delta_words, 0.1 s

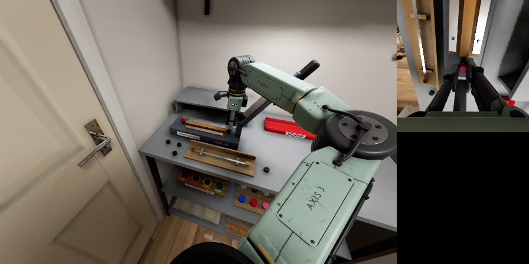R 147 394 528, 0 100 0, 24 0 97, 16. Base. Head 13 40. Camera 507, 0 64 77, 100 0 0

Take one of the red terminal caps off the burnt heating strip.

R left 1 up 8 near 1 close 7
